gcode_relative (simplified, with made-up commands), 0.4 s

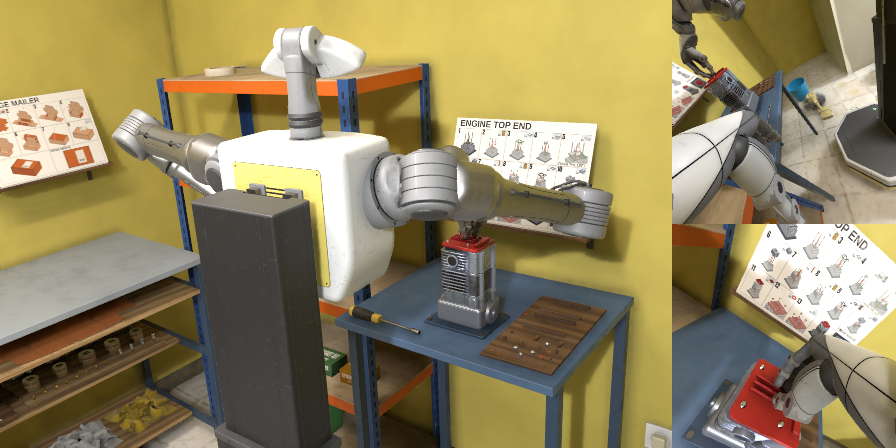R 587 -48 252, -2 2 -100, 99 -10 -2, 10, tips 16 37 133, 25 61 134, 6 65 134, -11 46 60. L 311 360 116, 0 0 -100, -30 95 0, 74, tips 9 10 133, 16 -112 134, 6 -47 81, -11 -43 72. Base. Camera -827 -788 817, 73 61 -31, 62 -78 -8

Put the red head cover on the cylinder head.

T1 G91 G1 X0.0 Y0.1 Z-1.8 A0.0 B0.0 C0.0 S0.0
T2 G91 G1 X0.0 Y0.0 Z0.0 A0.0 B0.0 C0.0 S73.9
